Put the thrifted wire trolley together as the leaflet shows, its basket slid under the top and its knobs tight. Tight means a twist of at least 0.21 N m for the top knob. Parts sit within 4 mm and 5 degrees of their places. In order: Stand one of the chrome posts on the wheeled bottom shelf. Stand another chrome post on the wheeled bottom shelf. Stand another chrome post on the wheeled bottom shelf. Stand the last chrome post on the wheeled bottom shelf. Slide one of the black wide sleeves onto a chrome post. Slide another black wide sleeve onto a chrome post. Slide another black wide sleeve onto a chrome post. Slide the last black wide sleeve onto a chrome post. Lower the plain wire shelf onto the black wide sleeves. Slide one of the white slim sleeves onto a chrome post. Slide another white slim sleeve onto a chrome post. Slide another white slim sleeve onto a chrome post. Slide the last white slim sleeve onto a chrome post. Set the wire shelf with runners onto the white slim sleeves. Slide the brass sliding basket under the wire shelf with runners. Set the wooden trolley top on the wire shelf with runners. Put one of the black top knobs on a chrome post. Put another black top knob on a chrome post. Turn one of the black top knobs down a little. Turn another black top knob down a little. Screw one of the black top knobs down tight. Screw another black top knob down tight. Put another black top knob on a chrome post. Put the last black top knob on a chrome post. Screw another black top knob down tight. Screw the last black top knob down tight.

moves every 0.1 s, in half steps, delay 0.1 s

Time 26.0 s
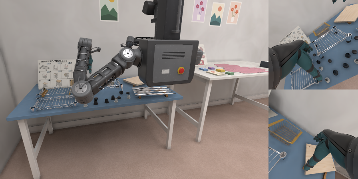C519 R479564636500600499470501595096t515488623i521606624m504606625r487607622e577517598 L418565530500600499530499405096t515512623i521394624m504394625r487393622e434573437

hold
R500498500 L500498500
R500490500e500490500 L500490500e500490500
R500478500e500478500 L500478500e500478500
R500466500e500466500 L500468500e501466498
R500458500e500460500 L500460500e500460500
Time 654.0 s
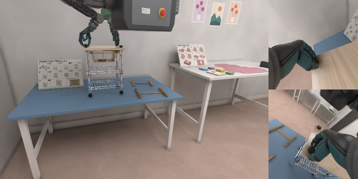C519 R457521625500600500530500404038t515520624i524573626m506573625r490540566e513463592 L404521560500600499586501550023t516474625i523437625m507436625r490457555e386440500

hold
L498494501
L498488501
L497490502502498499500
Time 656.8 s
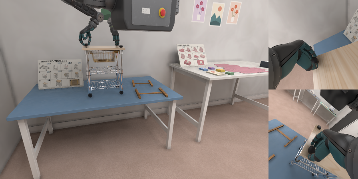C519 R457522625500600500530500404038t515520624i524573626m506573625r490540566e513463592 L405520560500600500586500550022t515474625i524437626m507436625r490457555e386440500

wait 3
L499504498
L498508497
L498510497t503481495
L498510497
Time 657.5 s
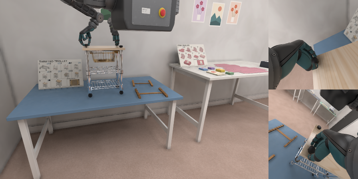C519 R457522625500600500530500404038t515520624i524573626m506573625r490540566e513463592 L404521560500600500586500550022t515474625i524437626m507436625r490457555e385440500

L496508498
L500500500
hold
L500500500
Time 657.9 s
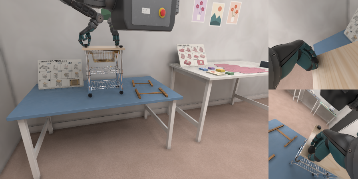C519 R457522625500600500530500404038t515520624i524573626m506573625r490540566e513463592 L404521560500600500586500550022t516474625i524437626m507436625r490457555e385441499

hold
hold
hold
L499494496
L501490490
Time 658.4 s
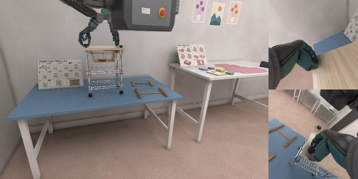C519 R457522625500600500530500404038t515520624i524573626m506573625r490540566e513463592 L404521559500600500586500550022t516474625i524437626m507436625r490457555e385441499

L504484478498500501500
L508484466
L509488463
L507494467
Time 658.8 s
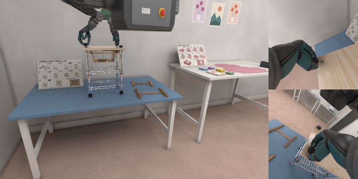C519 R457522625500600500530500404038t515520624i524573626m506573625r490540566e513463592 L405518554500600500586501550022t516474625i524437626m507436625r490457555e384439497

L504496481
L503498493
hold
hold
hold
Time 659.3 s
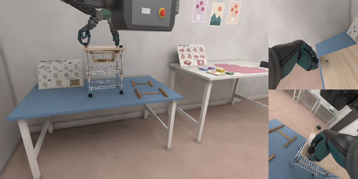C519 R457522625500600500530500404038t515520624i524573626m506573625r490540566e513463592 L406518551500600499586501550022t516474625i524437626m507436625r490457555e382439494

L499502513
L496504527
L497504543
L496506548
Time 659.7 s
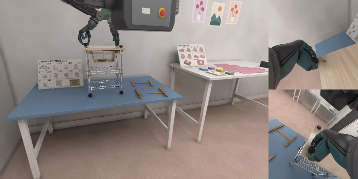C519 R457522625500600500530500404038t515520624i524573626m506573625r490540566e513463592 L405518555500600499586501550022t516474625i524437626m507436625r490457555e383439496

L497508538
L496510522
hold
hold
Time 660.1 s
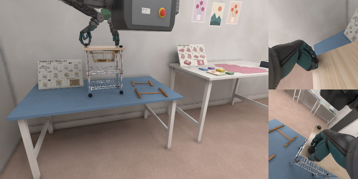C519 R457522625500600500530500404038t515520624i524573626m506573625r490540566e513463592 L405520561500600499586501550022t516474625i524437626m507436625r490457555e386441501

L498500501
hold
hold
L499502498
L499504498
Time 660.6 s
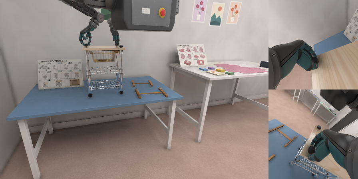C519 R457522625500600500530500404038t515520624i524573626m506573625r490540566e513463592 L405520561500600499586501550022t516474625i524437626m507436625r490457555e386441501

L498508497e500498500
L498510497e499498498
L498510497e499500498
L499510498e499502498
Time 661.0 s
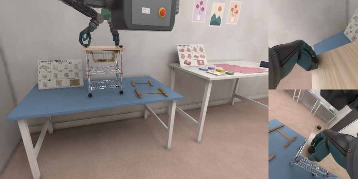C519 R457522625500600500530500404038t515520624i524573626m506573625r490540566e513463592 L404522561499600499586501550022t516474625i524437626m507436625r490457555e386441501

L499508498
L500508500
L500500500
hold
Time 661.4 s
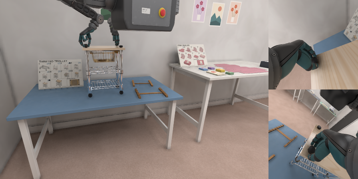C519 R457521625500600500530500404038t515520624i524573626m506573625r490540566e513463592 L404523561499600499586501550022t516474625i524438626m507437625r490457555e386441501

hold
hold
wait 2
R500500500500502500500t500505500i500494500m500495500 L501500502502522499500
R500500500500504500500 L503500501502548499500
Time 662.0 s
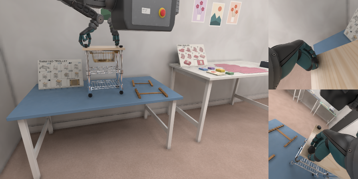C519 R457522625500600500530500404038t515520624i524573626m506573625r490540566e513463592 L404522561499600499587501550022t516474625i524438626m507436625r490457555e386441501

R500502500500504500500i499494500m500495500 L503500501502582499500
R500502500500506500500t499504500i499494500m500495500 L501500502502604499500e473474438
R500500500500518500500t499504500i500498500m500495500 L501500502502618499500
R501500502500534500500m500495500 L501500502503620501500e464482404
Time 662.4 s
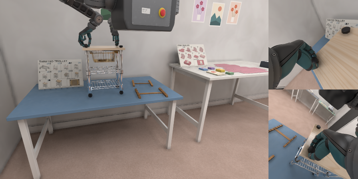C519 R457522625500600500526500403026t515526624i524567626m506566625r490540566e514464593 L404522561501600500600499493022t517474625i524437626m507436625r490457555e382439493

R501502502501566502500t500502499i500496499m500499499 L501500502503622501500
R501502502501596502500t502508498i499492498m500496498r500500498e624502552 L500498500501620502500e462528381
R503500501500612500500t503514496i498489497m499494497r500500497 L500498500501614502500
R503500501500610500500t503517496i498489497m499492497 L500500500502608499500
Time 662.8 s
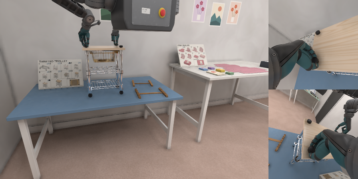C519 R457522625500600501476501403023t514527624i524566626m506565625r490540565e529464600 L404523561500600500562500422022t517474625i524437626m507436625r490457555e375438473

R502500499499596503500t504516496i498489497r500500497e617496520 L499500498502594499500t500481494i498512496e495502436
R502498499499580503500r500500497 L499498498502578499500
R500500500499568503500 L500498500500568500500
R499500498501564502500r500500497 L497498499500564500500
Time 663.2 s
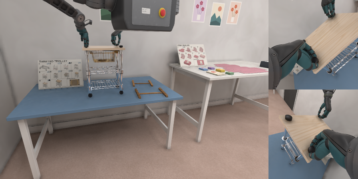C519 R457522625501600500424501435022t514528624i524565626m506564625r490540561e551463605 L405523561500600500505500400022t516473624i524436626m507436625r490457555e373441459

R499500498501562502500e552474502 L498498501500560500500
R499500498501560502500t504517495m500494498r500501497 L497498499500558500500
R500500500500560500500e536464500 L498498501500558500500
R500500500500560500500 L497498499500560500500
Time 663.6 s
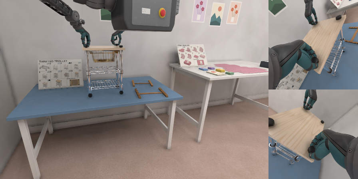C519 R457522625500600501404500472022t514527624i524565626m506563625r490541558e562459605 L405523561500600500464500407022t516473624i524436626m507436625r490457555e373441458

R497500499500562500500r500501499 L497498499500562500500
R499500498501564502500e514452496 L498498501500566500500
R499500498501566502500 L498496501500568500500
R497500499501568502500m500495498r500501499e501474497 L498496501500570500500
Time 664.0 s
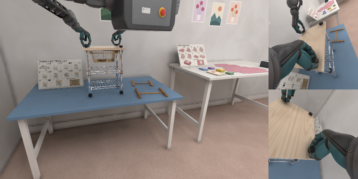C519 R457522625500600501401500515022t514527624i524565626m506563625r490542557e566452605 L405523561500600500428501430022t516473624i524436626m507436625r490457555e372447461

R497500499500574500500 L497496499500572500500
R497498499500578500500 L497496499501576502500e509506564
R496498501501582502500 L500498500501582502500
R496498501501594502500 L500498500501594502500
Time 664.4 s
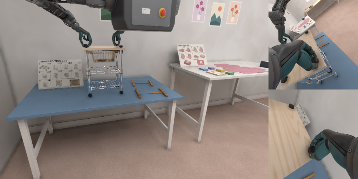C519 R457522625500600500420501561022t514527624i524565626m506563625r490543556e565448604 L405523561501600501403501474022t516473624i525436626m507435625r490457555e372452471

R496498501503608501500 L500498500501606502500e527510595
R496498501502618499500 L498498501501616502500
R496496501502622499500 L498500501501620504500e542496595
R497496502502622499500t506517495i498490497 L500500500501622504500
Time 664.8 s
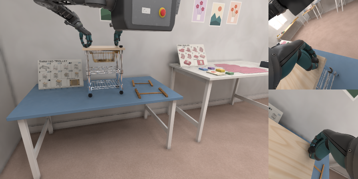C519 R457522625500600500482500598022t513527624i524564626m506563625r490543556e553448605 L405523561502600501411501546022t516473624i524437626m507436625r490457555e377453488

R497496502502622499500e391520481 L500500500502622503500e541488572
R497496502502624499500 L500500500501622502500
R496498501502624499500e398520470 L498500501501616504500e531480542
R496498501502622499500e402508462 L498500501501584504500
